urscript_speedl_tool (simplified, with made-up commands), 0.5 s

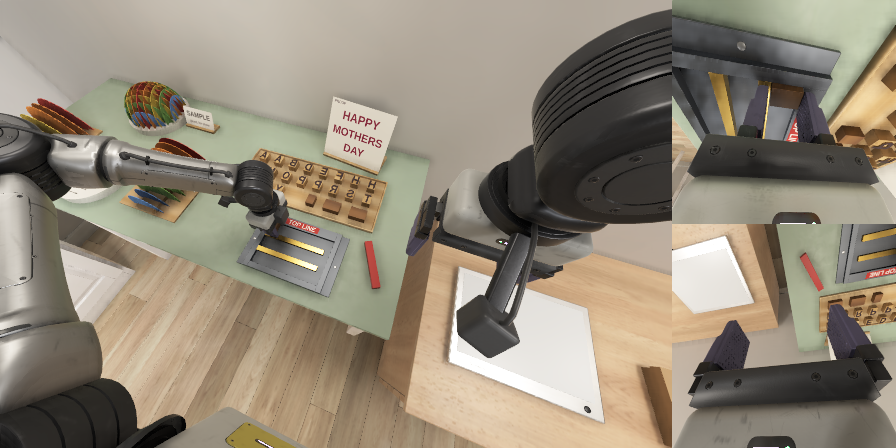R 146 248 94, 0 100 0, -93 0 36, 94. L -165 535 283, 0 100 0, 34 0 94, 36. Camera 567, 0 88 47, 100 0 0

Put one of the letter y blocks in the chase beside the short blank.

right: speedl(in_tool([0.000, 0.000, 0.000, 0.00, 0.00, 0.00]), a=5)
right: rq_move(0)
left: speedl(in_tool([0.012, 0.033, -0.066, 0.00, 0.00, -0.01]), a=5)
left: rq_move(157)
